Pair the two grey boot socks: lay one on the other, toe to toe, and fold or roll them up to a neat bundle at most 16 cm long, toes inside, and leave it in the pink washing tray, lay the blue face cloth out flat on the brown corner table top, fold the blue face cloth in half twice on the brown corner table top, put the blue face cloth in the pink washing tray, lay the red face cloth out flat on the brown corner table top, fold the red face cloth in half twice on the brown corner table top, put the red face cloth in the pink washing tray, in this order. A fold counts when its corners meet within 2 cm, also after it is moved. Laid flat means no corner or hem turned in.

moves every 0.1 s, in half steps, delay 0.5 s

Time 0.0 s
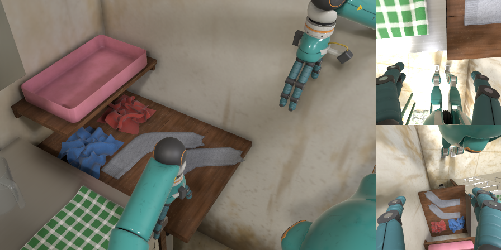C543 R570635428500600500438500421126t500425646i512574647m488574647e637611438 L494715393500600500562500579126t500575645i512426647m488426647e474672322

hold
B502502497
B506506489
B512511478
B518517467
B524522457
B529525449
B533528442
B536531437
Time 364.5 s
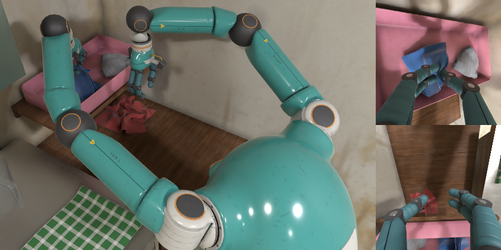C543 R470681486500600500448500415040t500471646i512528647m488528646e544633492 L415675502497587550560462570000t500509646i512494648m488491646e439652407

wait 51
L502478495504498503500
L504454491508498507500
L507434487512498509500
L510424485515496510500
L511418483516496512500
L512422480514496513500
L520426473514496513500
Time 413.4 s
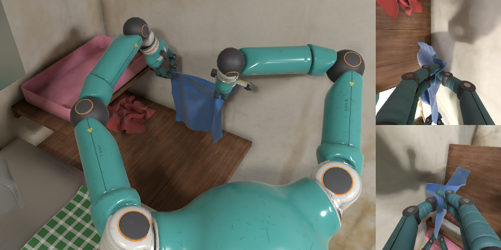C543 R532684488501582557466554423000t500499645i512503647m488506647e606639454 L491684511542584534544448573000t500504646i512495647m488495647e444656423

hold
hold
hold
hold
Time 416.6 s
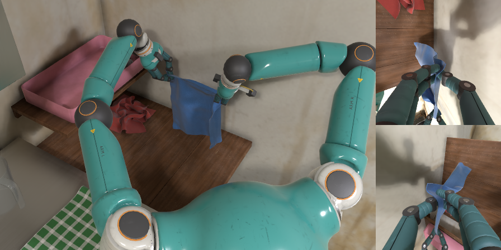C543 R532687486494581558465553423000t500499645i512503647m488506647e609629448 L489687511546584529545450574000t500504646i512495647m488495647e445658424

R490540494500504504500e487508509 L501492497
R481538494500502504500e478514514 L492502498498498501500
R472532495502500504500e475514516 L481506499
R469530496502498504500e470516516 L478512501
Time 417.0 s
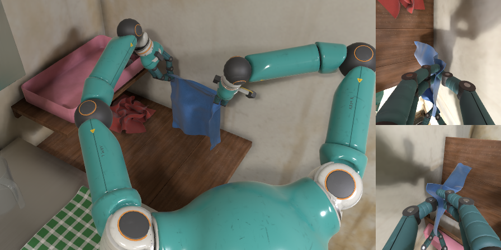C543 R532690486493581558463552423000t500499645i512504647m488506647e609630448 L489686511546584529545450574000t500504646i512495647m488495647e445658424

R468526495502498504500e475510513 L476512502
R473524496502498504500e479510511 L479512500
R478516498502498504500e481508508 L485504501
R489512497e488504504
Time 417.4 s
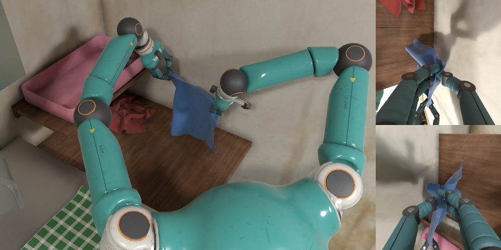C543 R529697485492580559460551424000t500499645i512504647m488506647e606631450 L488686510546584529544450575000t500504646i512495647m488495647e445657423

L497502499
hold
R502502499
hold
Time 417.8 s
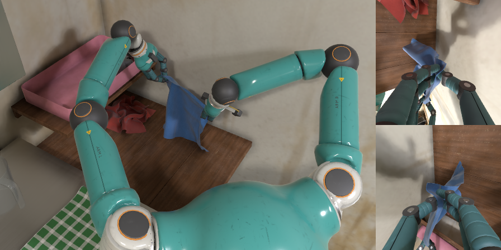C543 R522702484489579560460552424000t500499645i512504647m488506647e600634453 L484688510546584529544450575000t500504646i512495647m488495647e442658422

hold
hold
hold
hold
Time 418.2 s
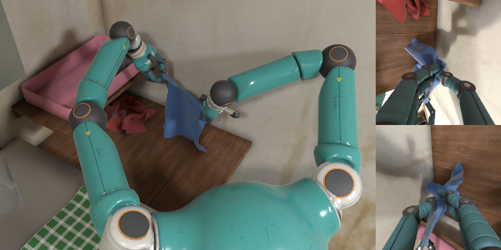C543 R521703484488579560460551424000t500499645i512504647m488506647e598635453 L483688510545584529544450575000t500504646i512495647m488495647e442659422

hold
hold
hold
hold
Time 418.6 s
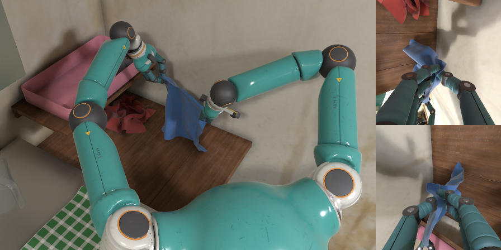C543 R521704484488579560460551424000t500499645i512504647m488506647e599635453 L483689510545584529544450575000t500504646i512495647m488495647e442659422

hold
hold
hold
hold
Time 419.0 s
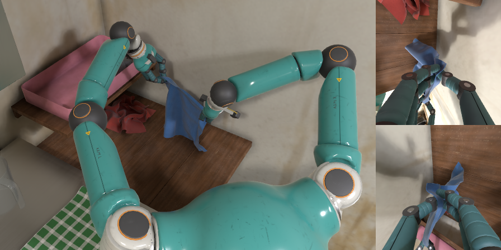C543 R521704484488579560460551424000t500499645i512504647m488506647e599635453 L483689510545584529544450575000t500504646i512495647m488495647e442659422

hold
hold
hold
hold
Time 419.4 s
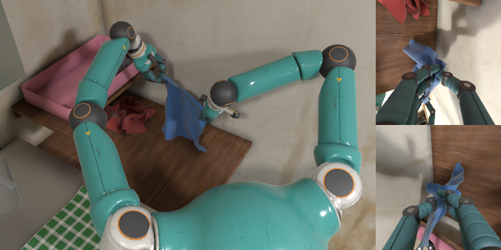C543 R521704484488579560460551424000t500499645i512504647m488506647e599635453 L483689510545584529544450575000t500504646i512495647m488495647e442659422

hold
hold
R495504491 L494510492
R490508481 L486522483
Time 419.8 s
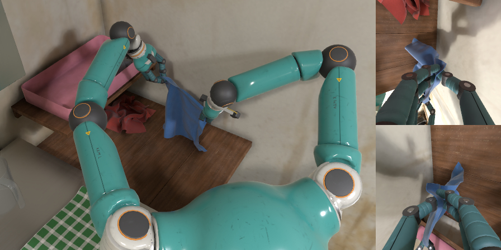C543 R521704484488579560460551424000t500499645i512504647m488506647e599635453 L483689510545584529544450575000t500504646i512495647m488495647e442659422

R484510475 L480532475
R482510471 L479534473
R484512470 L480534472500502500500
R487514471 L481532469e457512471
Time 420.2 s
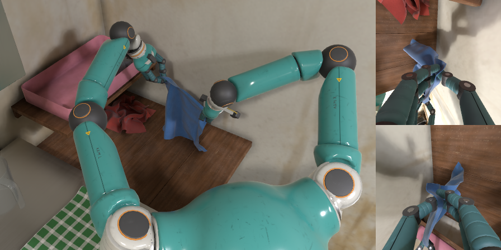C543 R521704484488579560460551424000t500499645i512504647m488506647e599635453 L483689510545584529544450575000t500504646i512495647m488495647e442659422

R488516470 L482532467501500502500
R490516469499502498500 L484530466
R489518467 L484532466499498503500
R489518467497502499500 L484528466
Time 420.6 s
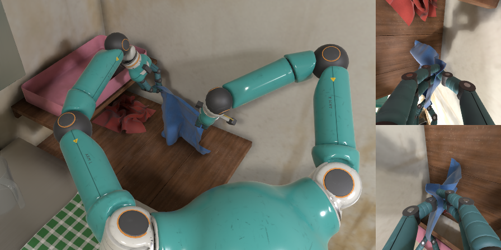C543 R517706478488579560460551424000t500499645i512504647m488506647e594635454 L479696505545584529544450575000t500504646i512495647m488495647e432663418

R491516471 L484528466499500503500
R491516471497500499500 L485528467
R491514475 L488522473
R495510482 L490516481
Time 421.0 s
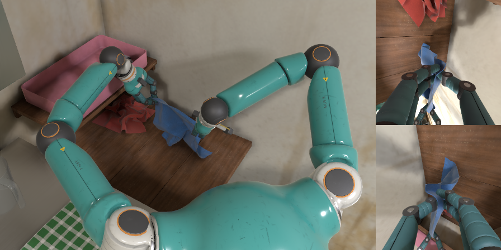C543 R515710471490580559460551424000t500499645i512504647m488506647e588635455 L475703497544584530545450574000t500504646i512495647m488495647e423666412

L494508489500498500500
R501502497
hold
hold
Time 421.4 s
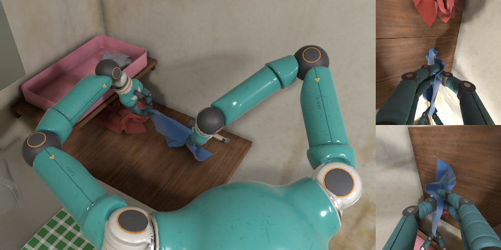C543 R513713465490581558460550423000t500499645i512504647m488506647e582637455 L472709490543585530545451575000t500504646i512495647m488495647e416669405

hold
R495508487499502498500 L493512488499500503500
R489518472496504497500e464502497 L488524473
R484526461496504497500e454502495 L482532462499500503500
R484528457496502497500e452510496 L479536457499500503500
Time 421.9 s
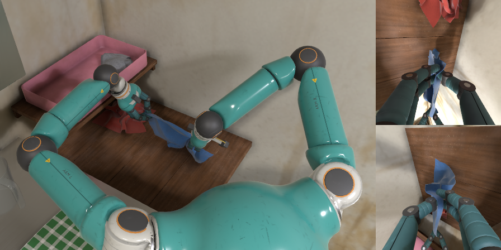C543 R512714463490581558460550423000t500499645i512504647m488506647e580637455 L471710488543585530544451575000t500504646i512495647m488495647e413670403

R484528457495502496500 L481536456500500504500
R486532457495504496500 L483542455
R484532458496504497500 L482538458499498503500
R484536458496502497500 L484542457499498503500
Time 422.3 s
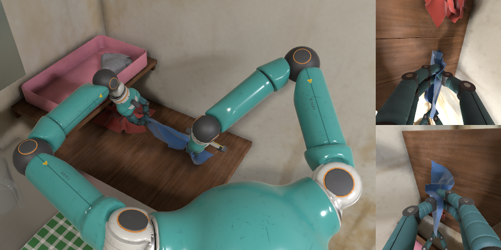C543 R511717459493582557459549423000t500499645i512504647m488506647e577637455 L469714484541586530545452575000t500504646i512495647m488495647e411670401

R485540460496502497500 L484544458499500503500
R485542460495502498500 L484546461499500503500
R485542460495502498500 L485546463498498505500
R486542462 L486546462
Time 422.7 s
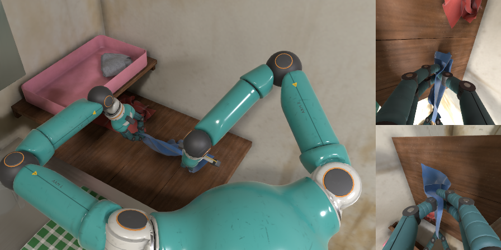C543 R506725448496584554459548423000t500499645i512504647m488506647e563642454 L464723473539587530546453576000t500504646i512495647m488495647e404673390

R486542462496502500500 L486546462499500503500
R486544462495502498500 L485548463497500504500
R486542466494502497500e472548495 L484546466496498505500
R487540471493502499500e482560501 L486542469497498504500
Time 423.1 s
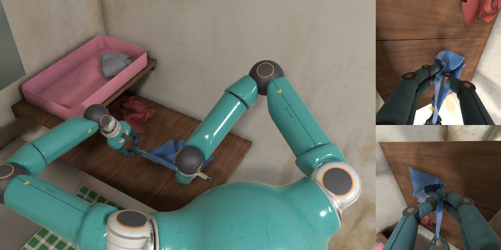C543 R503733440499586552458547422000t500499645i512504647m488506647e555647453 L461732465537588530546455576000t500504646i512495647m488495647e401675384

R488534477494502501500e488552499 L488534477497500504500
R492526481496502500500e490538499 L492528481497500504500
R494512489e495518498
L498506496
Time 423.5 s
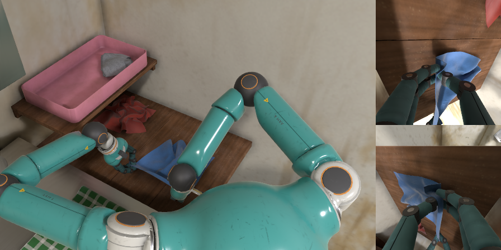C543 R500744431501587549458544421000t500499645i512503647m488506647e545658450 L458744455533590529547458577000t500504646i512495647m488495647e398677377

hold
hold
hold
hold
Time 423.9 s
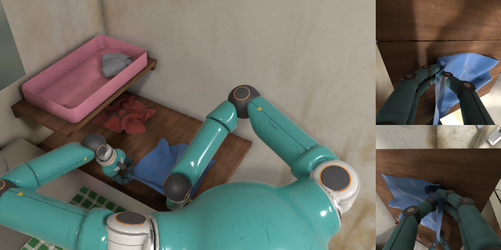C543 R498750427502589546457542420000t500499645i512503647m488506647e542666450 L456750451531591528548460578000t500504646i512495647m488495647e397678374

hold
hold
hold
hold
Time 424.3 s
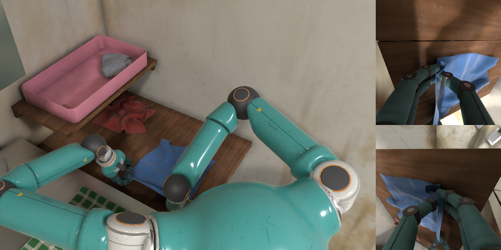C543 R498749427502589546457542420000t500499645i512503647m488506647e542666450 L456750451531591528548460578000t500504646i512495647m488495647e397678374

hold
hold
R499498498t500512493i500489494m500490494 L499498498t500485491i500511494m500511494
R498498496t500497498i500503498m500502498 L498498496t500500497i500498498m500498498
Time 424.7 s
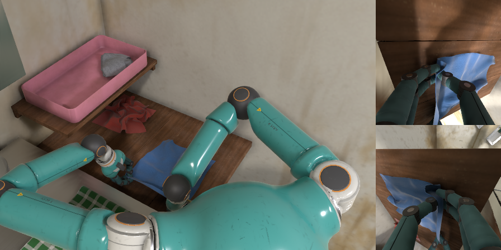C543 R498749427501589546457542420000t500499645i512503647m488506647e543666450 L456750451531591528548460578000t500504646i512495647m488495647e397678374

R497498495t500483500i500515499m500514499 L497498495t500516499i500485499m500485499
R497498495t500476501i500520500m500517500e497508499 L497498495t500520500i500481500m500481500
R497496495t500474502i500522501m500519501e498508501 L497498495t500520500i500482500m500482500
R497498495t500486501i500512501m500510501e497506499 L497498495t500510500i500490500m500490500
R497498495t500496500i500504500m500504500e497504499 L497496495i500496500m500497500
R497498495e499504498 L497498495
Rm500499500
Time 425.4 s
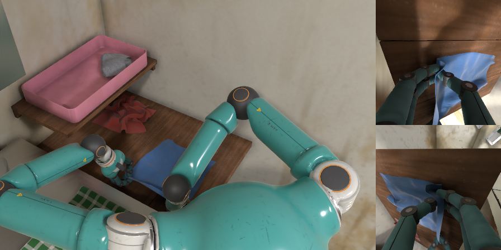C543 R497749426502589546457542420000t500497643i512506646m488509646e542666450 L455749451531591528548460578000t500507645i512492646m488492646e397678374

hold
R500502500 L500502500
hold
R500496500497498499500 L500498500498500501500
